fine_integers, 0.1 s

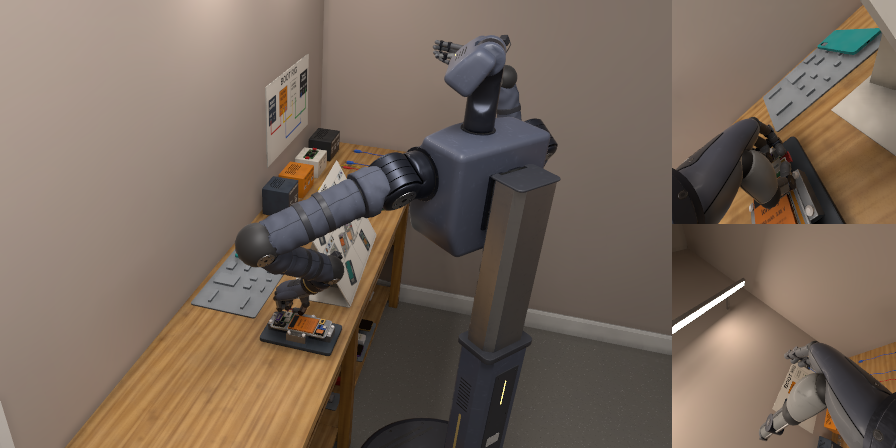R 527 -295 631, 63 77 11, 77 -64 5, 96, tips 15 -12 123, 21 106 124, 4 106 125, -13 107 122, -28 104 102. L 304 354 38, 7 4 -100, -81 -57 -8, 3, tips 18 -33 106, 19 -58 108, 6 -45 64, -10 -42 57, -22 -41 52. Base. Camera -920 1058 1135, 71 -49 -50, -55 -83 4
52726,-29486,63136,-15795,-7980,-18063,9600,1494,-1205,12306,2112,10565,12424,395,10632,12533,-1255,10668,12163,-2813,10436,10223,30353,35447,3835,-27253,14140,-612,349,1815,-3312,10613,1852,-5827,10775,623,-4495,6406,-1031,-4197,5737,-2177,-4084,5232,0,0,0

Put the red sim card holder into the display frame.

52732,-29483,63135,-15775,-7993,-18088,9600,1492,-1200,12307,2112,10562,12425,393,10631,12533,-1256,10666,12164,-2813,10435,10223,30320,35420,3819,-27258,14146,-616,626,1814,-3012,10613,1752,-6027,10775,625,-4498,6399,-1049,-4216,5721,-2144,-4082,5220,2,1,-3
